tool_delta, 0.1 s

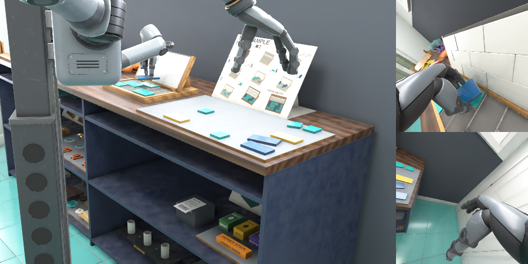R 146 195 1013, 0 100 -1, 99 0 17, 96, tips 17 -13 122, 29 106 123, 6 107 125, -18 107 121. L -203 446 2056, -2 100 4, 27 5 -96, 44, tips 16 -17 124, 26 -77 124, 6 -77 124, -14 -43 57. Base. Camera 528, 1 33 95, 100 -3 0

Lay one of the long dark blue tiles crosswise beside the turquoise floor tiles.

R500500500t500500500 L481461503502499482485t501490499i500505499m500506498r500500500 B500500500
